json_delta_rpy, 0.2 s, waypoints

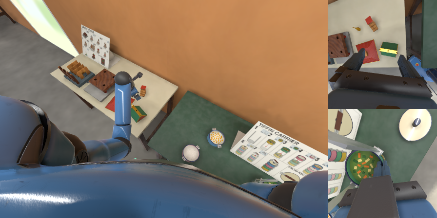R 112 -615 104, 10 -35 -93, -98 -17 -4, 5. L 547 301 293, 35 7 -93, -64 -72 -29, 94. Base. Camera 95 13 965, 48 10 -87, 20 -98 0

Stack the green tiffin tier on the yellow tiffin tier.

{"right": {"position": {"x": 0.1, "y": 0.0, "z": -1.2}, "rotation": {"roll": 0.4, "pitch": 0.0, "yaw": 0.0}, "grip": 0.27}, "left": {"position": {"x": 0.0, "y": 0.1, "z": 0.1}}, "base": {"forward": 0.0, "left": -0.1, "turn_left": 0.0}}
